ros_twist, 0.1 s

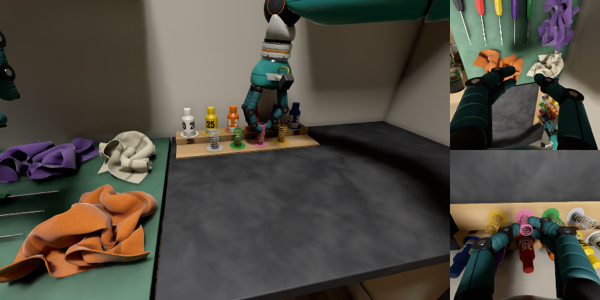R 606 -222 58, 5 6 -100, 1 100 6, 12, tips 0 -16 145, 12 13 146, -12 15 146. L 445 160 182, 34 -2 -94, 94 -6 34, 30, tips 0 24 145, 12 -24 146, -12 -23 146. Base. Head -14 29. Camera 191 -22 234, 85 -22 -48, -25 -97 0

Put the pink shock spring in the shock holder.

right_twist: {linear: {x: 0.000, y: 0.001, z: -0.020}, angular: {x: 0.00, y: 0.00, z: 0.00}}
right_gripper: {position: 0.000}
right_thumb: {thumb_x: 0.000, thumb_y: 0.000, thumb_z: 0.000}
right_index: {index_x: 0.000, index_y: 0.000, index_z: 0.000}
right_middle: {middle_x: 0.000, middle_y: 0.000, middle_z: 0.000}
left_twist: {linear: {x: 0.000, y: 0.000, z: 0.000}, angular: {x: 0.00, y: 0.00, z: 0.00}}
left_gripper: {position: 0.030}
left_thumb: {thumb_x: 0.000, thumb_y: 0.000, thumb_z: 0.000}
left_index: {index_x: 0.000, index_y: 0.000, index_z: 0.000}
left_middle: {middle_x: 0.000, middle_y: 0.000, middle_z: 0.000}
cmd_vel: {linear: {x: 0.000, y: 0.000}, angular: {z: 0.00}}
head: {pan: 0.00, tilt: 0.00}
